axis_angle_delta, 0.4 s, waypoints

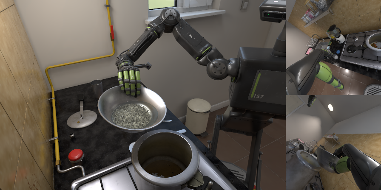R 357 -495 346, 73 37 -57, 45 37 81, 0, tips 17 40 123, 22 56 124, 5 53 123, -12 56 121, -27 63 109. L 361 -16 568, 0 0 -100, -100 0 0, 96, tips 15 12 123, 21 -106 124, 4 -106 125, -13 -107 122, -28 -104 102. Camera 832 -281 678, -78 -31 -55, -34 94 -4

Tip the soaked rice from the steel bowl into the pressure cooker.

right position: 1.3 -1.2 1.2; rotation: -0.65 0.49 0.59 10.2; gripper: 0.0; thumb: -0.3 2.8 -1.4; index: -0.2 -1.7 -0.7; middle: 0.0 -0.1 0.0; ring: 0.0 -0.1 -0.1; little: -0.1 -0.3 0.0
left position: -0.1 0.0 0.0; rotation: -0.74 -0.67 0.05 0.1
